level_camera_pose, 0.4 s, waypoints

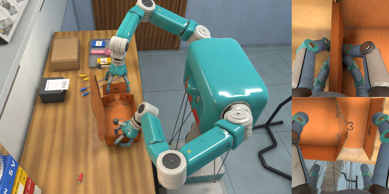R -114 823 803, -9 99 -14, 57 17 81, 120, tips 0 -67 123, 66 0 124, 0 66 123, -67 0 123. L -96 932 551, -60 77 -20, -70 -39 60, 10, tips 0 9 119, 15 0 119, 0 -14 118, -12 0 118. Base. Camera 958, 2 75 66, 100 -3 0
R471706451491599486557517581120t500500500i500500500m500500500r500500500 L476733388440577480430461560010t500500500i500500500m500500500r500500500 B500500500

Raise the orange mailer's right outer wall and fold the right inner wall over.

R473709444493599493557510581120t500501500r500500501 L476734388439576480430460560000t501489493i487498492m504515492r509498495
